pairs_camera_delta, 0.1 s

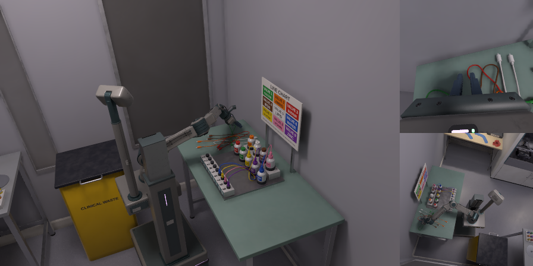R 296 -56 2385, 75 48 45, 17 51 -84, 17. Base. Camera 1295, -9 -85 -53

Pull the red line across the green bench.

position x=+15 y=+8 z=+6 rotation rx=+0.2 ry=+1.9 rz=+1.2 | base forward=+0 left=+0 turn_left=+0.0
